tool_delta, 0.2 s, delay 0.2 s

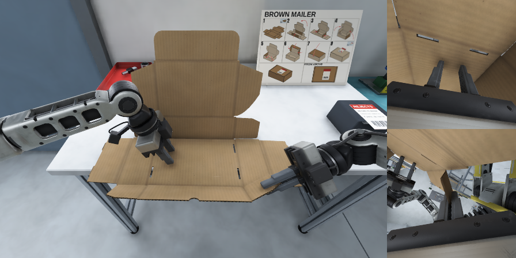R 168 366 180, -89 38 -24, 44 62 -65, 3. L -70 403 298, 34 94 1, -2 -1 100, 33. Base. Head 0 45. Camera 1221, 0 71 70, 100 0 0

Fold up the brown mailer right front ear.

R511493493526486550497 L501498505501500500501 B500500500
